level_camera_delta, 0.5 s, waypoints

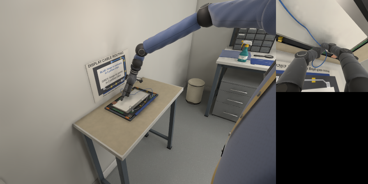R -121 598 951, -38 92 -10, -10 -15 -98, 32, tips 0 -3 177, 15 6 176, -15 97 175. Base. Camera 1468, -3 52 85, 100 5 0

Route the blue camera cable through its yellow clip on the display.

R500494500500500500485t500505498i500500500 B500500500
